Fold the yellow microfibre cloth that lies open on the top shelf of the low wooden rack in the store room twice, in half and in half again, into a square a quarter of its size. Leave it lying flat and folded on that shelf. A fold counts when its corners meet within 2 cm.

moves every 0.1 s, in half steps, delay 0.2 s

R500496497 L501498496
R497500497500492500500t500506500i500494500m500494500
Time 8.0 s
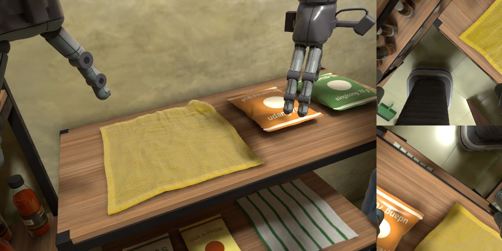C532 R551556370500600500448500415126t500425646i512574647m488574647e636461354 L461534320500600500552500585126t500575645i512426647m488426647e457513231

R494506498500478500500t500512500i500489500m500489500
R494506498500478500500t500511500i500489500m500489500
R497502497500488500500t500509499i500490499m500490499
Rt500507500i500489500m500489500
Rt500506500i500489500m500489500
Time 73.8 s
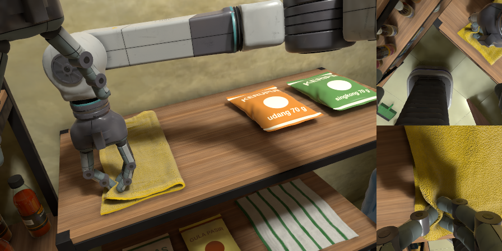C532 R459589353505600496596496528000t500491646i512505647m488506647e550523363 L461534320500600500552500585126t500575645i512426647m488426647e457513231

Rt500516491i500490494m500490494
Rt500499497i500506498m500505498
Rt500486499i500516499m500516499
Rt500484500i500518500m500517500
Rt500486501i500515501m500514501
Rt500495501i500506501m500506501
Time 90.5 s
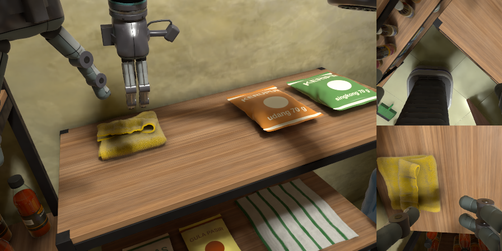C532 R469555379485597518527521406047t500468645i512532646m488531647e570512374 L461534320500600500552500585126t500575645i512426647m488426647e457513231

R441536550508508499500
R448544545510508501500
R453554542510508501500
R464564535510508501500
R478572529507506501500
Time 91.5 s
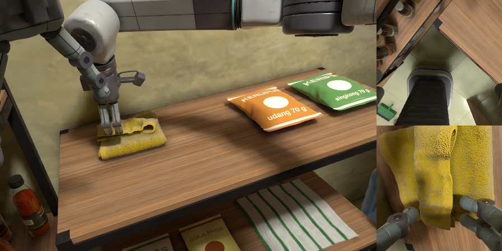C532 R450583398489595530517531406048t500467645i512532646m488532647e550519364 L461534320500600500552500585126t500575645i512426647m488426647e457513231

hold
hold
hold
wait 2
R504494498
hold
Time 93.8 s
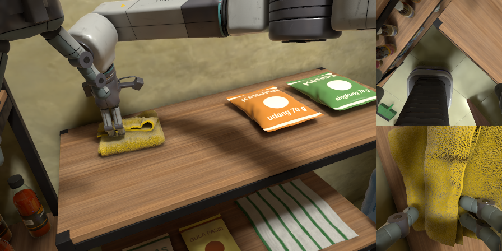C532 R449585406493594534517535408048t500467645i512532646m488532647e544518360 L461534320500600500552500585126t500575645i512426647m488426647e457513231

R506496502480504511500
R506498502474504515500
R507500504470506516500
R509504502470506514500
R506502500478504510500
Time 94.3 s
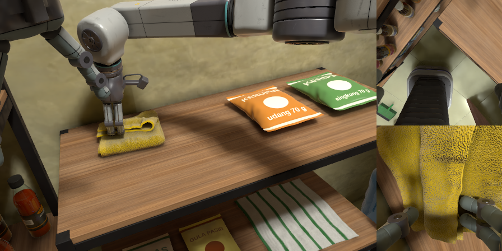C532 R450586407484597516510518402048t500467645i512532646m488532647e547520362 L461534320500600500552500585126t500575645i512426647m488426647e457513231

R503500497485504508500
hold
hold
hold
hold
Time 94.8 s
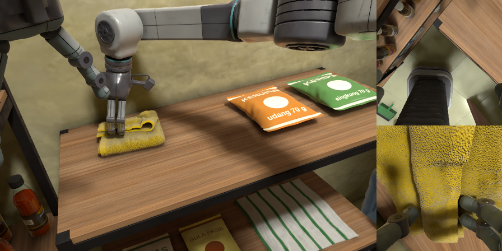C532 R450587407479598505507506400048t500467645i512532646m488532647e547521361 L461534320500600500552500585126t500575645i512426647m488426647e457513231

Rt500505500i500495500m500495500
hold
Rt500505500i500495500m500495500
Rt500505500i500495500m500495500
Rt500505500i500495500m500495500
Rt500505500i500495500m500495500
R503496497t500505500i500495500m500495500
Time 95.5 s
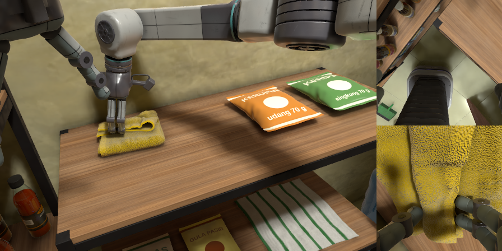C532 R450587407479598505507507400035t500474645i512525646m488525647e547521362 L461534320500600500552500585126t500575645i512426647m488426647e457513231

Rt500505500i500495500m500495500
Rt500505500i500495500m500495500
Rt500505500i500495500m500495500
Rt500505500i500495500m500495500
Rt500505500i500495500m500495500
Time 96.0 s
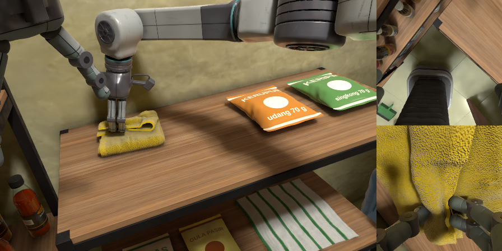C532 R450587407479598505507507400020t500481645i512519647m488518647e547521361 L461534320500600500552500585126t500575645i512426647m488426647e457513231

Rt500505500i500495500m500495500
Rt500505500i500495500m500495500
Rt500506500i500494500m500494500
Rt500507499i500494499m500494499
Rt500502499i500493499m500493499
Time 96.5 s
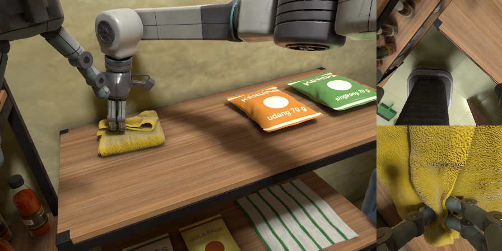C532 R450587407479598505507507400010t500486646i512513647m488513647e547521361 L461534320500600500552500585126t500575645i512426647m488426647e457513231

Ri500492499m500493499
Rm500493499
Ri500492499m500492499
Ri500491499m500492499
Ri500493498m500494498
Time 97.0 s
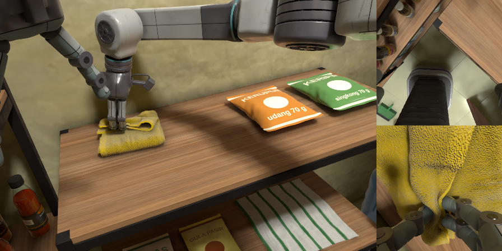C532 R450587407479598505507507400008t500484647i512509648m488508648e547521361 L461534320500600500552500585126t500575645i512426647m488426647e457513231

Rt500514495i500490495m500490495
Rt500523490i500484492m500484492
Rt500529486i500479489m500480490
Ri500480489m500481490
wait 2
R503496497
R503496497500498500500
R503496497
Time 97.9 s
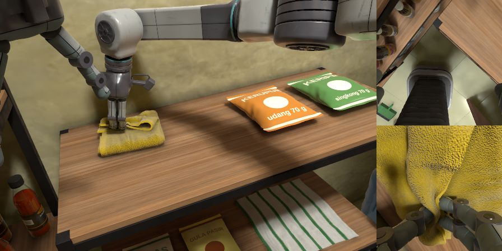C532 R450587407479598505507507400003t500486647i512506648m488505647e547521361 L461534320500600500552500585126t500575645i512426647m488426647e457513231

hold
R503496497
hold
R503496500
hold
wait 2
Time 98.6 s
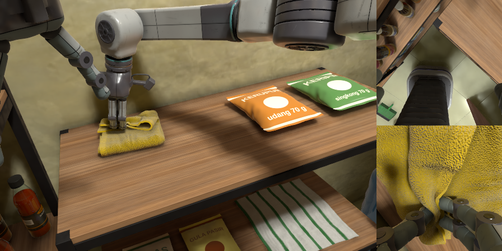C532 R450587408479598505508506401003t500486647i512506648m488505647e546521361 L461534320500600500552500585126t500575645i512426647m488426647e457513231

hold
hold
R503496497
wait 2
R502488494500498500500
R505476491501496498500
R507460482505492497500
R508448472507486495500t500526486
R507444464508482497500
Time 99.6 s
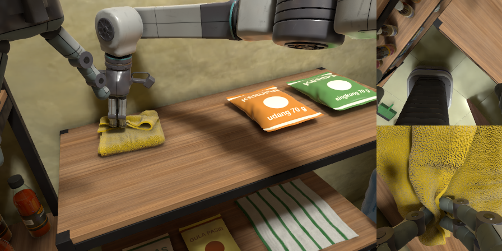C532 R450585407479598505510507401003t500486647i512506648m488505647e548520363 L461534320500600500552500585126t500575645i512426647m488426647e457513231

R510448461508482497500
R511456459510482495500
R511464462508484494500
R509478471507490495500
R507484480504494498500
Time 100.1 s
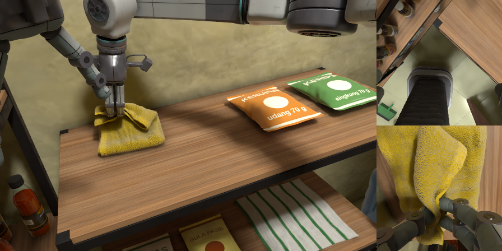C532 R452573399482598510525514404003t500486647i512506647m488505647e554517367 L461534320500600500552500585126t500575645i512426647m488426647e457513231

R505492488501496498500
hold
hold
hold
hold
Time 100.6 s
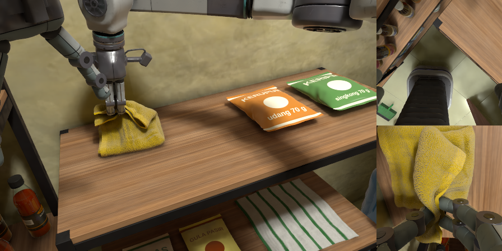C532 R453571396483598511529516406002t500486647i512506647m488505647e555517368 L461534320500600500552500585126t500575645i512426647m488426647e457513231

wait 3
R501502496
R500512494
R497526500
R498536509502500501500
R496540520
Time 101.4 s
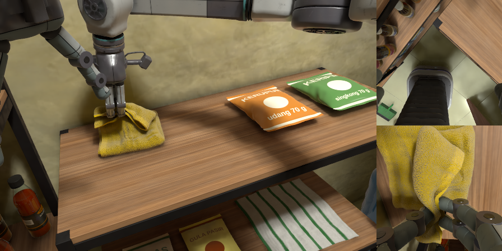C532 R453574396483598511529516406002t500486647i512506647m488505647e555518367 L461534320500600500552500585126t500575645i512426647m488426647e457513231

R493538526
R492532525
R494528519
R495520512
R500510506
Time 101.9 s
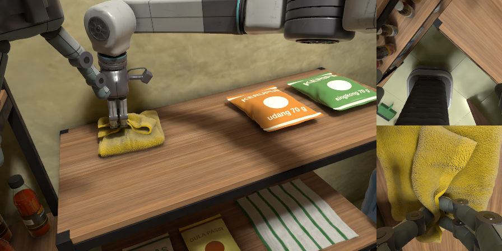C532 R451584402483598511529516406002t500486647i512506647m488505647e550521364 L461534320500600500552500585126t500575645i512426647m488426647e457513231

R502502501
hold
hold
R501486493
R503476490
R506458481501498498500
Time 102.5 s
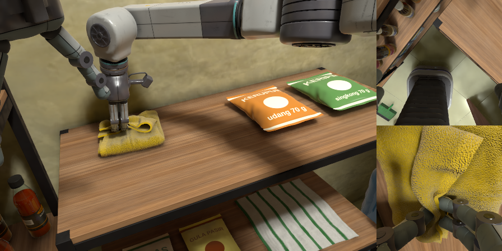C532 R451586403483598511529516406002t500486647i512506647m488505647e549521363 L461534320500600500552500585126t500575645i512426647m488426647e457513231

R508444470501496498500
R508438460
R512450452500496500500
R513466448500496500500
R513480451500496500500
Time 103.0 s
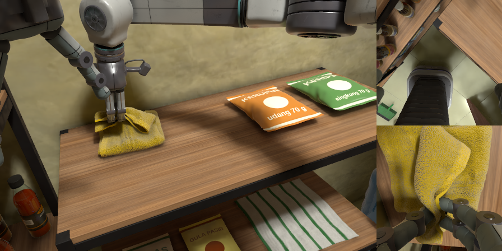C532 R452575397483598512531517406002t500486647i512506647m488505647e555518367 L461534320500600500552500585126t500575645i512426647m488426647e457513231

R510492461
R507494474
R503496487
hold
hold
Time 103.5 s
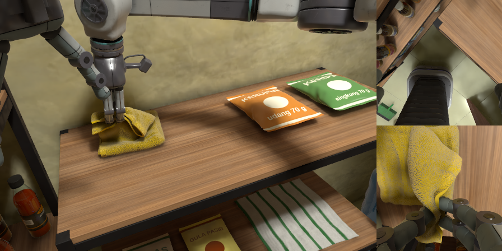C532 R454571388482598512533517407002t500486647i512506647m488505647e558518369 L461534320500600500552500585126t500575645i512426647m488426647e457513231

hold
hold
R507480482501498498500
R513466466
R515464458
R514478462
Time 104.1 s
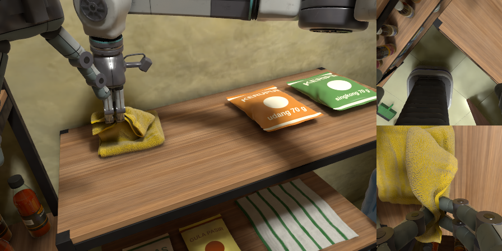C532 R455568384483598512534517407002t500486647i512506647m488505647e559517369 L461534320500600500552500585126t500575645i512426647m488426647e457513231

R508486475
R502494489
hold
hold
hold
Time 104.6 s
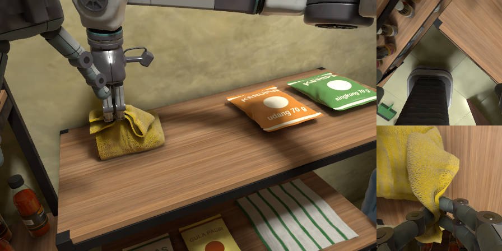C532 R457566379483598512534517407002t500486647i512506647m488505647e561517370 L461534320500600500552500585126t500575645i512426647m488426647e457513231

hold
hold
hold
R501504498500500500500
R499514502
R496522517
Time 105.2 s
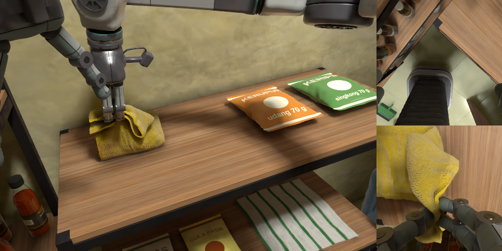C532 R457566379483598512534517407002t500486647i512506647m488505647e561517370 L461534320500600500552500585126t500575645i512426647m488426647e457513231

R491522532
R489522543499502502500
R487520549
R487520552500504500500
R485522548
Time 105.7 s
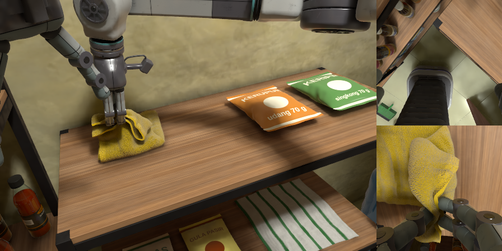C532 R455572387483598511533516407002t500486647i512506647m488505647e558519369 L461534320500600500552500585126t500575645i512426647m488426647e457513231

R488530542
R490536536502500501500
R492538528
R496534520
R498524511
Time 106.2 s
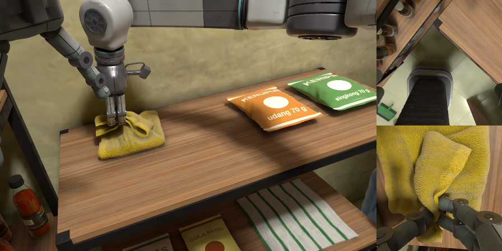C532 R451581399483598511531516406002t500486647i512506647m488505647e551520365 L461534320500600500552500585126t500575645i512426647m488426647e457513231

R500514506
hold
hold
hold
R506492500502502501500
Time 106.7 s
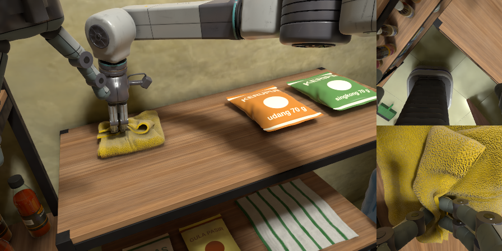C532 R450586402483598511531516406002t500486647i512506647m488505647e549521363 L461534320500600500552500585126t500575645i512426647m488426647e457513231

R508490499502504501500
R510496501500506500500
R507504501
R506504500499502502500
R503500497
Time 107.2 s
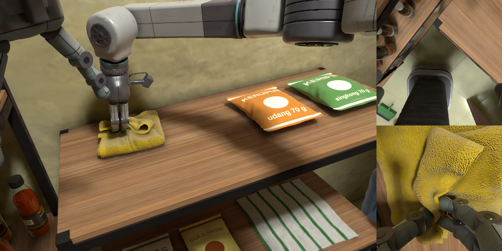C532 R452586403483598512528516405002t500486647i512506647m488505647e551521364 L461534320500600500552500585126t500575645i512426647m488426647e457513231

hold
hold
hold
R501496498t500525487i500482491m500482491
R502496501t500515492i500493495m500493495
R499496504504502501500t500497498i500511499m500511499
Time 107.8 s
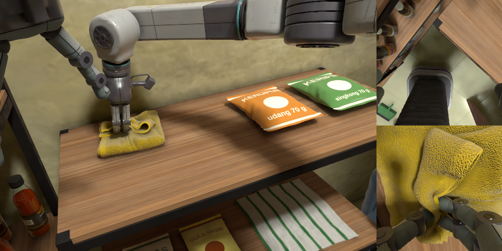C532 R452587403482598511528516405002t500486647i512506647m488505647e551522364 L461534320500600500552500585126t500575645i512426647m488426647e457513231

R499494504509502502500t500485499i500520499m500520499
R499494504510502503500t500482500i500521500m500521500
R499494507509500505500i500518500m500518500
R499494507507500504500t500495500i500508500m500508500
R501492508507500504500i500502500
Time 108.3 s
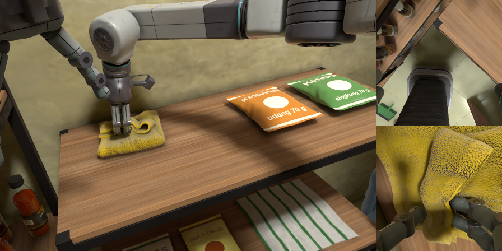C532 R451586405480596517526522406040t500470646i512527646m488526646e552522365 L461534320500600500552500585126t500575645i512426647m488426647e457513231

R498492509509500505500t500501500
R498492511509500505500
R498492514510502503500
R497492516510502503500
R497492516509500505500
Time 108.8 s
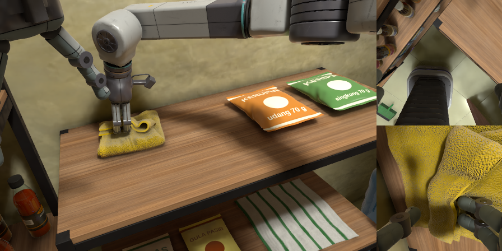C532 R450585409477594525525530408043t500470646i512529646m488529646e554521366 L461534320500600500552500585126t500575645i512426647m488426647e457513231

R497492516509500505500
hold
R500494500
hold
R501494496
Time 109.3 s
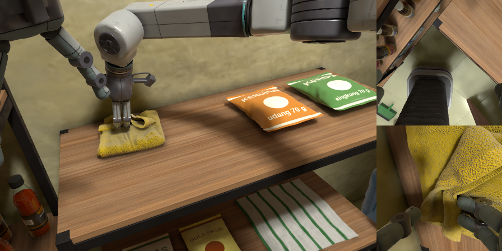C532 R449585413475592530524536410042t500470646i512529646m488529646e554521366 L461534320500600500552500585126t500575645i512426647m488426647e457513231

hold
hold
hold
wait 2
R500496503
R499496507499498502500
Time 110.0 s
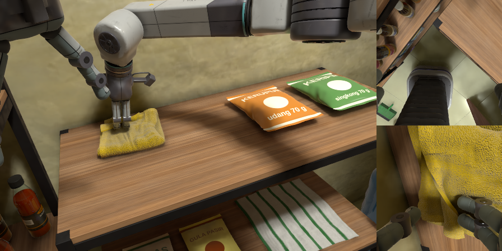C532 R449585413475592530524536410042t500470646i512529646m488529646e554521366 L461534320500600500552500585126t500575645i512426647m488426647e457513231

R498496511
R497496513
R497496516
R498494514
R498490514
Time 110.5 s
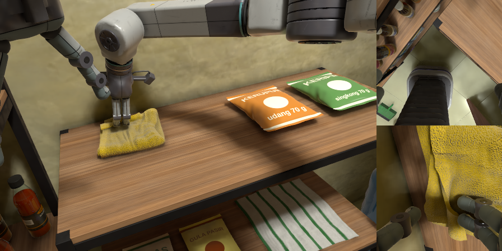C532 R448585417474592529524535410042t500470646i512529646m488529646e551521365 L461534320500600500552500585126t500575645i512426647m488426647e457513231

R495486515
R497482513
R498476509
R502464504
R504454495
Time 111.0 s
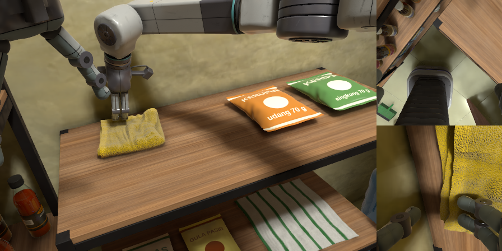C532 R447582421474592529524535410042t500470646i512529646m488529646e548518363 L461534320500600500552500585126t500575645i512426647m488426647e457513231

R510454482
R518454470
R528446453
R538438438
R544440427497500497500
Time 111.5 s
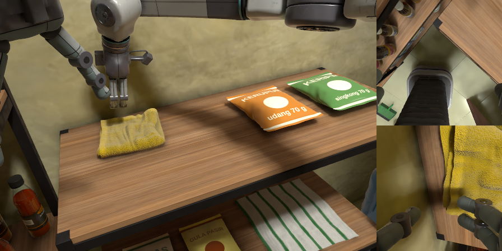C532 R450571416474592529524536410042t500470646i512529646m488529646e556515368 L461534320500600500552500585126t500575645i512426647m488426647e457513231

R548446420492500493500
R548456417489500491500
R548462420489500491500
R547468424489500491500
R540478435491500492500
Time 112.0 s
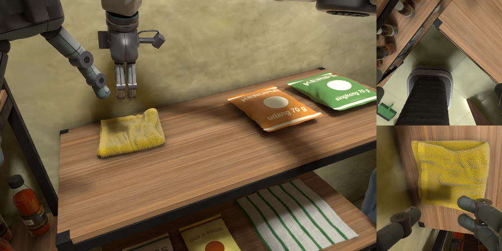C532 R462558396478594524526530408042t500470646i512529646m488529646e569512374 L461534320500600500552500585126t500575645i512426647m488426647e457513231

R530486450
R520492467495500496500
R509494484
hold
hold
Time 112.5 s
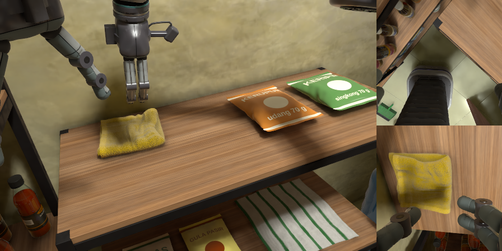C532 R469555385482596520527524407042t500470646i512529646m488529646e573512375 L461534320500600500552500585126t500575645i512426647m488426647e457513231

hold
hold
R501496498499504502500t500499500i500501500m500501500
R502498504497512503500
R504498511495522503500
R504500517492530503500
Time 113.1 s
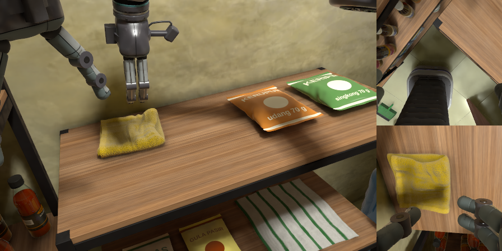C532 R469555386482596519523523405043t500469646i512529646m488530646e573512375 L461534320500600500552500585126t500575645i512426647m488426647e457513231

R503500518492534503500
R503502518493536505500
R501504520492536506500
R502506523490536505500
R502508523490536505500
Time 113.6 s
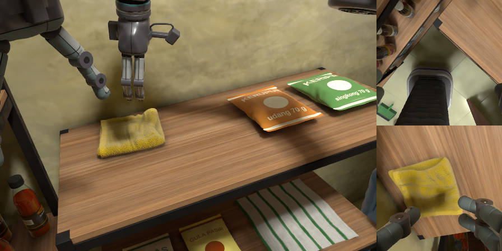C532 R470557391483597517493516402044t500469646i512530646m488530646e573513375 L461534320500600500552500585126t500575645i512426647m488426647e457513231

R502510523492536503500
R502510523493534505500
R500510524492534506500
R501512527492536506500
R501514527490536505500
